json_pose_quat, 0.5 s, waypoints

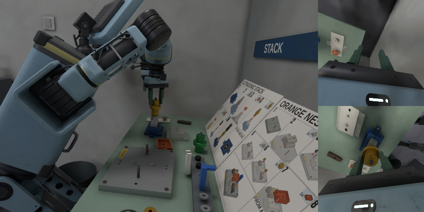R 446 25 155, 0 0 -100, -96 -27 0, 46. L 477 377 158, -1 0 -100, 27 96 0, 48. Base. Camera 156 -916 393, 30 92 -25, 95 -30 5
{"right": {"position": [0.446, 0.025, 0.155], "rotation": [0.000, 0.797, -0.604, -0.001], "gripper": 0.046}, "left": {"position": [0.477, 0.377, 0.158], "rotation": [0.004, -0.137, -0.991, 0.002], "gripper": 0.048}, "base": [0.000, 0.000, 0.000]}

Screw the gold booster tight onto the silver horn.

{"right": {"rotation": [0.000, 0.875, -0.484, 0.000]}, "left": {"position": [0.477, 0.376, 0.158]}}
